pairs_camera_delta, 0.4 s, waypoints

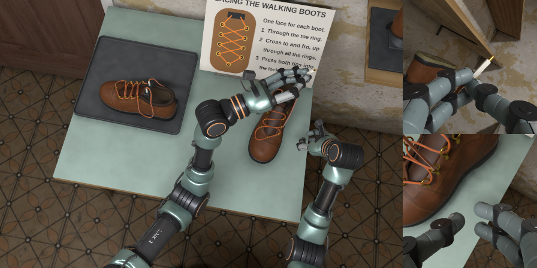R 337 14 1336, -18 -18 97, 92 -38 11, 9, tips 0 -14 146, 12 12 147, -12 12 147. L 239 -132 986, 91 -41 -7, 22 63 -74, 0, tips 0 4 146, 12 -5 148, -12 -3 147. Base. Camera 2144, 1 -36 -93

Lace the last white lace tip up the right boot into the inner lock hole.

R: position x=+0 y=-1 z=+0 grip=-1 thumb thumb_x=+0 thumb_y=+0 thumb_z=+1 index index_x=+0 index_y=+0 index_z=+0 middle middle_x=+0 middle_y=+0 middle_z=+0 | L: position x=-80 y=-77 z=+51 rotation rx=-0.1 ry=+3.2 rz=-7.5 thumb thumb_x=+0 thumb_y=-6 thumb_z=-3 index index_x=+0 index_y=+7 index_z=-2 middle middle_x=+0 middle_y=+3 middle_z=-1 | base forward=+0 left=+0 turn_left=+0.0
